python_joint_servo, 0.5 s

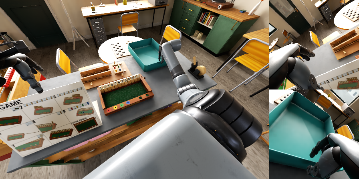R joints 16 39 18 74 26 -67 8, 566 -629 85, -1 0 -100, 89 -46 -1, 11, tips 17 26 123, 25 64 125, 6 44 75, -13 40 66. L joints 60 65 -39 134 61 -98 72, 516 123 354, 0 0 -100, -100 0 0, 96, tips 17 13 122, 29 -106 123, 6 -107 125, -18 -107 121. Torso joints 719. Base. Head -34 54. Camera 111 -41 624, 49 -33 -81, -56 -83 0
right.servo_j([0.285, 0.688, 0.321, 1.285, 0.458, -1.166, 0.139])
right.gripper.move(0.011)
right.move_thumb(0.017, 0.026, 0.123)
right.move_index(0.025, 0.064, 0.125)
right.move_middle(0.006, 0.044, 0.075)
right.move_ring(-0.013, 0.040, 0.066)
left.servo_j([1.052, 1.131, -0.680, 2.337, 1.071, -1.702, 1.261])
left.gripper.move(0.096)
left.move_thumb(0.017, 0.013, 0.122)
left.move_index(0.029, -0.106, 0.123)
left.move_middle(0.006, -0.107, 0.125)
left.move_ring(-0.018, -0.107, 0.121)
torso.move(0.719)
base.move(0.000, 0.000, 0.000)
head.move(-0.594, 0.943)

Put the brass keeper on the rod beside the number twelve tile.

right.servo_j([0.282, 0.675, 0.311, 1.253, 0.454, -1.134, 0.134])
right.gripper.move(0.000)
right.move_thumb(0.017, 0.033, 0.123)
right.move_index(0.025, 0.054, 0.125)
